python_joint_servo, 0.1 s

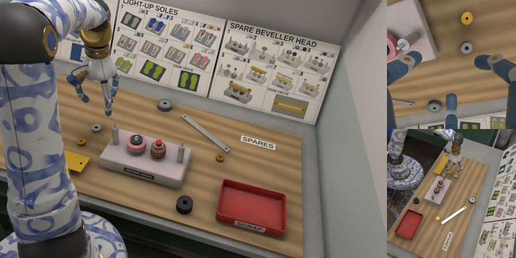R joints -36 16 -24 97 7 68 -35, 479 124 161, 0 0 -100, 71 70 0, 78, tips 0 -53 147, 37 21 145, -39 22 146. Torso joints 487. Base. Camera -146 -237 721, 73 10 -67, 25 -96 13
arm.servo_j([-0.622, 0.286, -0.412, 1.700, 0.127, 1.179, -0.604])
arm.gripper.move(0.078)
arm.move_thumb(0.000, -0.053, 0.147)
arm.move_index(0.037, 0.021, 0.145)
arm.move_middle(-0.039, 0.022, 0.146)
torso.move(0.487)
base.move(0.000, 0.000, 0.000)

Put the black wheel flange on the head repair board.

arm.servo_j([-0.620, 0.234, -0.456, 1.752, 0.111, 1.182, -0.451])
arm.gripper.move(0.060)
arm.move_thumb(0.000, -0.044, 0.146)
arm.move_index(0.029, 0.016, 0.135)
arm.move_middle(-0.029, 0.016, 0.134)
